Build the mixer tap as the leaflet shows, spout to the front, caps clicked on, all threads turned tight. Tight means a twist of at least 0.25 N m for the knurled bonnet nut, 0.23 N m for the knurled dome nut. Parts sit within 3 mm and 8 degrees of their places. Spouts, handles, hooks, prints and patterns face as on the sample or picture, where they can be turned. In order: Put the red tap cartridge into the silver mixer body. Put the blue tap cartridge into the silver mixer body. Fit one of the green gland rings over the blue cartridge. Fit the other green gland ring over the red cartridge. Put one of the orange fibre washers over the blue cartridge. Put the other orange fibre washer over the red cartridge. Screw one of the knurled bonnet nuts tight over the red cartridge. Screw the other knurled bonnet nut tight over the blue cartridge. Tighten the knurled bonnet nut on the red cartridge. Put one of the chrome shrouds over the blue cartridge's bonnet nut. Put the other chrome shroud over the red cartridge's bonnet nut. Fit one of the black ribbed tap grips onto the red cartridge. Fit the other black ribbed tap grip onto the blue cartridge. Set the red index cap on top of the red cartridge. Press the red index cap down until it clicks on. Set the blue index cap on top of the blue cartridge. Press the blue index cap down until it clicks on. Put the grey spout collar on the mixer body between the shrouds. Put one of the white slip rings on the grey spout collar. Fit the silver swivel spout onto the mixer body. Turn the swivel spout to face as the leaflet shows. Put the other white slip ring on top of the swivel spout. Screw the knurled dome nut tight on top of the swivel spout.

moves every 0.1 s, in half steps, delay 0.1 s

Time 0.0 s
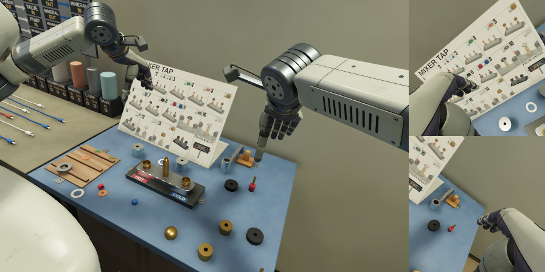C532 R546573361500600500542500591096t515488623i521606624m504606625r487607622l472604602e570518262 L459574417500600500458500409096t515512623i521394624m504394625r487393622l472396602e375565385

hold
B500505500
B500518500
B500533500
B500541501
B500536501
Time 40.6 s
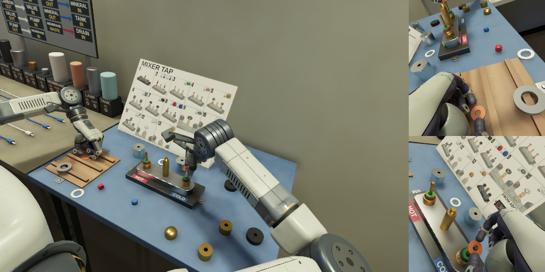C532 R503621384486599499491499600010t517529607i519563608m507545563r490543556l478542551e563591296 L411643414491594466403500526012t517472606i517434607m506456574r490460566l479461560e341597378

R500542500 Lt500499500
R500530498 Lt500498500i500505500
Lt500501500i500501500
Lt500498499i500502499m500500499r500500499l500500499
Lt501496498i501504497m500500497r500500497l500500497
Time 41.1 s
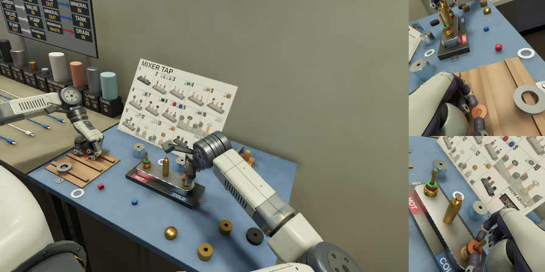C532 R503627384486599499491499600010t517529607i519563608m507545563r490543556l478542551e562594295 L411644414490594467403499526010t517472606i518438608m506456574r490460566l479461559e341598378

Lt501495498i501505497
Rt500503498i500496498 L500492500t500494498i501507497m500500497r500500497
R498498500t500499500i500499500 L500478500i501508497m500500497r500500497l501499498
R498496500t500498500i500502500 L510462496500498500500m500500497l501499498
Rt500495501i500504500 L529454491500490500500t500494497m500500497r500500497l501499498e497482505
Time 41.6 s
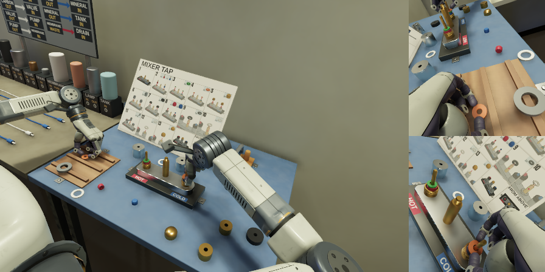C532 R503627384486599499491500600011t517528607i518563608m507545563r490543556l478542551e562594295 L412640414490594466403499526009t518471607i518437608m506456569r490460561l479460555e341597379

R500488500t499494500i499507500m500499503r500499502l500499501 L553450487500482498500m500500497r500500497l500500498
R502474500t500496500m500499507r500497503l501498505 L572448481500472498500
R500460500t500499499m500498507r500498506l500498503 L586446479500468500500m500500497r500499497l500500498
R500454500m500499507r500499504l501498505 L595446475500464500500
R500462500m500500505r500500503l500500503 L603446474500462500500
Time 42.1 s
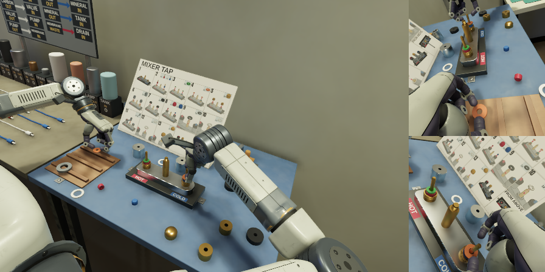C532 R503620384486599499491499600018t517523607i517570608m507543570r490540561l478540555e562591296 L429628410498594465400499504009t518471607i518437608m506456565r491459557l479459553e343594381

Rr500500502 L605448474500460498500m500499498r499499499l500499499
Rr500500502l500500502 L605450474500462498500e534488522
Rr500500502 L607452473502462500500
R500500500r500500502 L605454472500462500500r500499499l500500499
Rm499500501r500500502l501500501 L599460473500464500500
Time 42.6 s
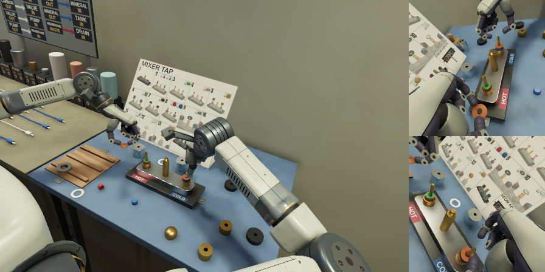C532 R503618384486599499491499600018t517524607i517570608m507544573r490540564l478540558e562590297 L455616404509594467404500473010t518471607i518437608m506455563r490458556l478458552e353592386

Rr500500502 L583468477500470498500
L562480483500480498500
Rl500499501 L537492491500488500500
L518498497
hold
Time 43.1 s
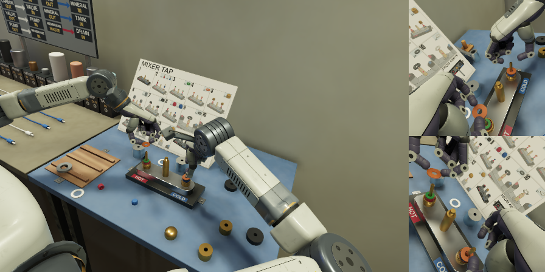C532 R503618384486599499491499600018t517524607i517570608m506544574r490540566l478539560e562590297 L469611400514594469409500458010t518471607i518437608m506455563r490458556l478459551e362591390

hold
L498500500
hold
Rt500498504i499504505m500500504
Rt501489513i500515514m499503521
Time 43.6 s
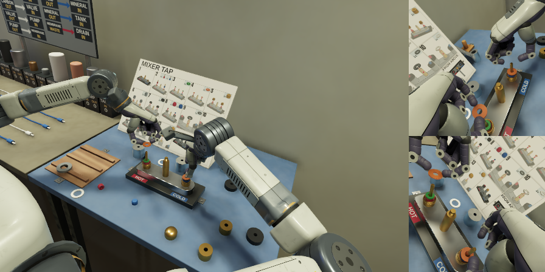C532 R503618384486599499491499600019t517523607i517571609m506543575r490540566l478539560e563590297 L469611400514594469409500458010t518471607i518437608m506455563r490458556l478459551e362591390

Rt500476517i501527516m499525542
Rt499470512i504529510m500549544
Rt500475504i506518502m501558528
Rt498487499i503505500m501536509
Rt498495499i503502500m501519501
